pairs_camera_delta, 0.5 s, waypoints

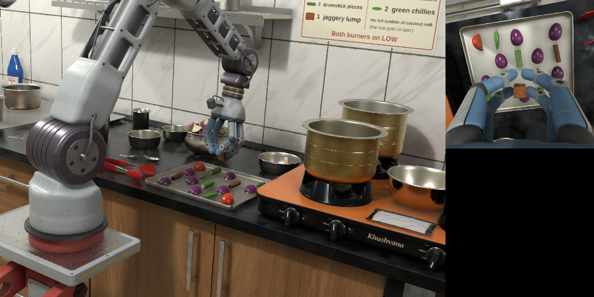R -8 8 1508, -22 97 6, -77 -21 60, 5, tips 18 -11 144, 18 10 143, -18 17 146, -18 -18 146. Camera 509, 6 -96 -27

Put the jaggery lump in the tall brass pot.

position x=+138 y=-132 z=-12 rotation rx=+11.4 ry=+0.6 rz=-17.1 grip=-1 thumb thumb_x=+0 thumb_y=+0 thumb_z=+0 index index_x=+0 index_y=+0 index_z=+0 middle middle_x=+0 middle_y=-9 middle_z=-3 ring ring_x=+0 ring_y=+9 ring_z=-3
